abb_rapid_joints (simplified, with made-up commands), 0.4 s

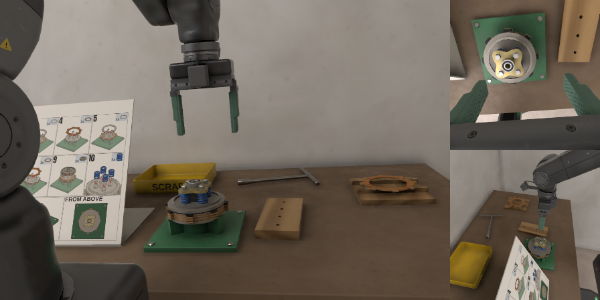R joints 13 26 99 0 55 -13, 447 -156 1028, 0 0 -100, 1 -100 0, 92. Torso joints 512. Base. Camera -218 -307 1128, 96 17 -21, 16 -98 -8
MoveAbsJ [13.0,26.4,98.7,0.0,55.1,-13.4], v10, fine, tool0;
g_MoveTo 92.4;
Set_torso [512.0];
Set_base [0.0,0.0,0.0];

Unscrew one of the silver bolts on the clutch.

MoveAbsJ [11.0,28.3,107.1,0.1,44.6,-11.9], v200, fine, tool0;
g_MoveTo 15.3;
Set_base [-0.1,0.0,0.0];
